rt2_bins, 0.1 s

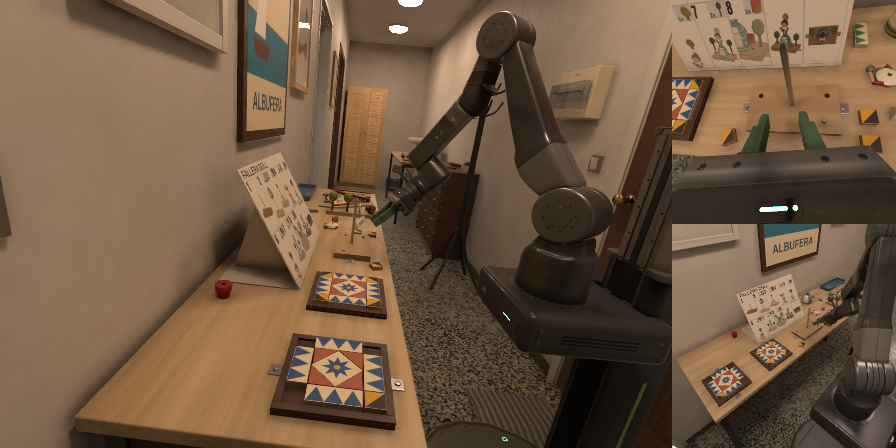R 439 -294 102, 72 11 -68, 9 -99 -7, 39. Camera 560 724 389, 0 -96 -29, -100 -3 9

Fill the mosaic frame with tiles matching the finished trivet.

0 132 109 128 123 126 123 165
